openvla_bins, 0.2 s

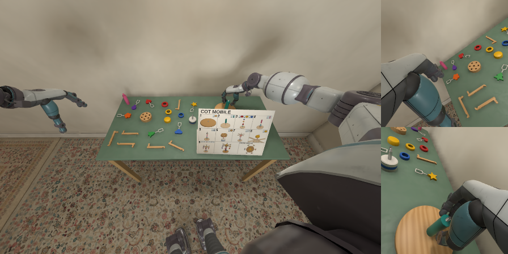R 290 -189 969, 0 58 81, -80 -49 35, 34, tips 21 31 153, 34 86 155, 9 86 154. L -511 -49 551, 0 58 81, -5 81 -58, 119, tips 22 14 152, 30 -130 154, 6 -130 154. Base. Head -20 54. Camera 776, 0 -59 -81

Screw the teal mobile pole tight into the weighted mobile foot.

128 127 129 128 94 82 58 128 132 128 128 124 128 128 126 128 128 128 128 128 128 128 255 128 128 128 128 128 128 128 128 128 128 128 128 128 128
